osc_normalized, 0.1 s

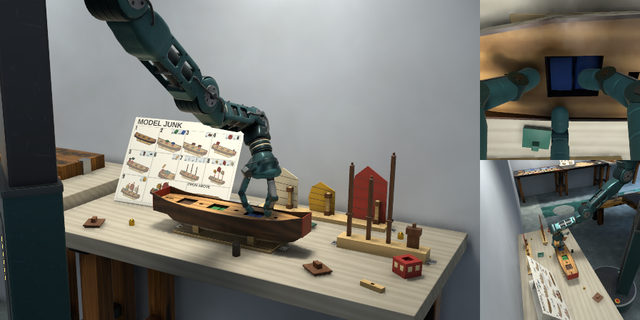R 502 192 841, -3 -1 -100, -9 100 0, 42, tips 0 -31 153, 25 14 152, -24 14 152. Base. Camera -227 -1280 1377, 40 89 -24, 91 -41 0

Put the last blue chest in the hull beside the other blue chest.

[0.006, -0.022, 0.056, 0.000, -0.001, 0.046, 0.55, 0.000, 0.000, 0.000, 0.000, 0.000, 0.000, 0.000, 0.000, 0.000, 0.000, 0.000, 0.000]
